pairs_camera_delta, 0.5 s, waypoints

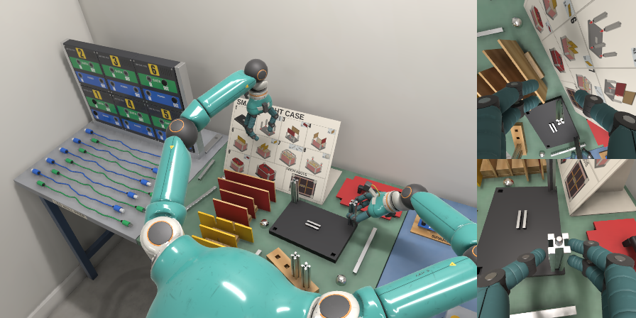R 365 163 1338, -48 26 84, 58 -62 52, 27, tips 0 -22 145, 12 22 147, -12 21 146. L 81 -94 1441, 12 75 65, 86 -40 31, 45, tips 0 32 145, 12 -30 146, -12 -30 146. Base. Camera 1124, -12 -75 -65

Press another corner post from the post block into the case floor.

R: position x=-1 y=-41 z=-60 rotation rx=-0.2 ry=-0.5 rz=-6.2 grip=+6 thumb thumb_x=+0 thumb_y=-3 thumb_z=+1 index index_x=+0 index_y=+3 index_z=+0 middle middle_x=+0 middle_y=+3 middle_z=+0 | L: position x=+0 y=+0 z=+0 grip=+1 thumb thumb_x=+0 thumb_y=+0 thumb_z=+0 index index_x=+0 index_y=+0 index_z=+0 middle middle_x=+0 middle_y=+0 middle_z=+0 | base forward=+0 left=+0 turn_left=+0.0
